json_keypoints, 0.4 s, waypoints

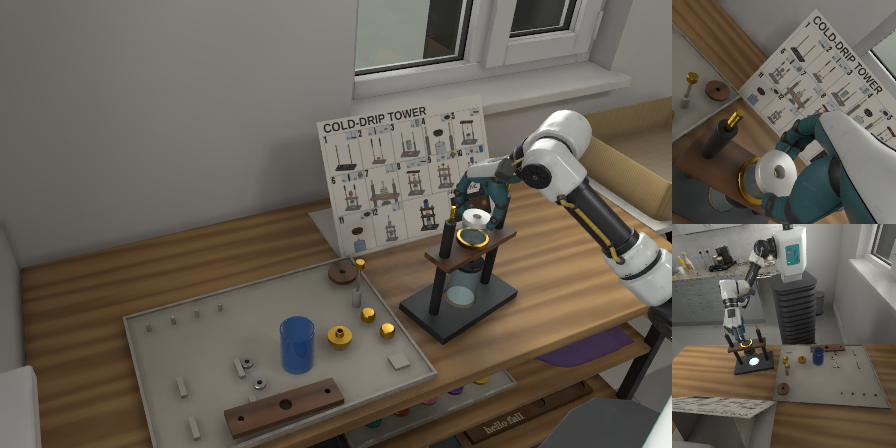R 487 -379 220, 0 0 -100, 100 -9 0, 45, tips 16 17 124, 24 78 125, 7 77 125, -10 43 56, -22 42 51. Base. Camera 62 412 825, 57 -57 -60, -69 -72 4
{"arm": {"points": [487.6, -379.4, 339.8, 454.9, -376.5, 219.8, 519.6, -382.4, 219.7], "thumb": [15.5, 17.3, 124.2], "index": [23.9, 77.8, 125.4], "middle": [6.7, 77.0, 125.4], "ring": [-9.9, 43.3, 55.9], "little": [-22.0, 41.7, 50.6]}, "base": [0.0, 0.0, 0.000]}

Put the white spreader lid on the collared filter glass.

{"arm": {"points": [487.4, -378.5, 330.2, 462.1, -376.2, 210.3, 512.1, -380.8, 210.2], "thumb": [16.6, 29.2, 122.2], "index": [22.7, 71.8, 125.2], "middle": [6.7, 71.7, 124.3], "ring": [-10.2, 42.7, 55.7], "little": [-21.5, 41.8, 50.9]}, "base": [-0.2, 0.0, -0.001]}
